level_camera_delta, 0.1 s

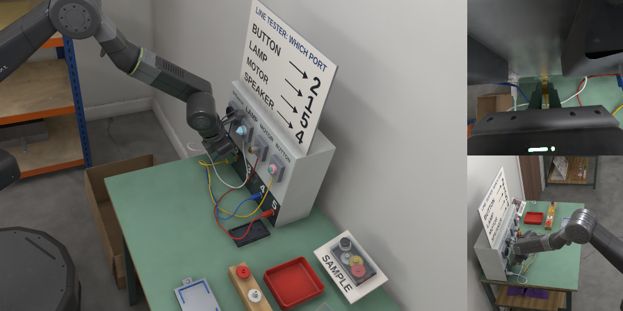R 92 817 882, 43 87 22, 46 0 -89, 12. Base. Camera 1635, 9 67 73, 99 -13 0

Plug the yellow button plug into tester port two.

R507500504500500499488 B500500500
